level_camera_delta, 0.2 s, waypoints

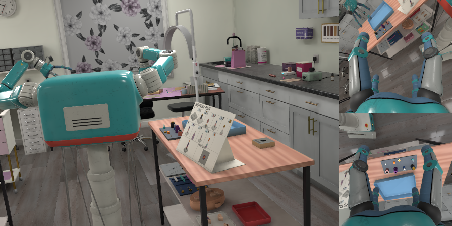R -171 341 2254, -1 100 1, 68 0 73, 126, tips 0 -73 123, 72 0 123, 0 72 123, -72 0 123. L -616 225 2052, 76 65 10, 25 -14 -96, 126, tips 0 73 123, 73 0 123, 0 -73 123, -73 0 123. Base. Camera 658, -2 22 97, 100 9 0

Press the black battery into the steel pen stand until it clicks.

R499499498500499500500i500500500m500500500r500500500 L499499498500500500500 B515501490
